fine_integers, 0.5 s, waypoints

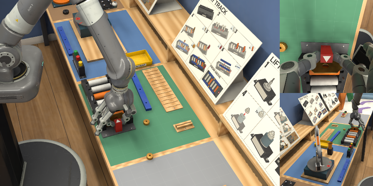R 479 -144 55, -6 -1 -100, -95 -31 6, 21, tips 0 -23 175, 30 95 176, 0 21 177, -30 95 176. Base. Camera 489 -1245 1238, 5 73 -68, 100 -6 1
47924,-14432,5500,25038,-18209,-711,2092,0,-2336,17473,3034,9473,17594,0,2087,17687,-3034,9493,17640,0,0,0

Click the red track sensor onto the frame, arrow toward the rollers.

47893,-14520,6018,25026,-18183,-784,635,0,-311,16608,3034,9532,17657,0,-1236,16197,-3034,9456,17656,0,1,-2
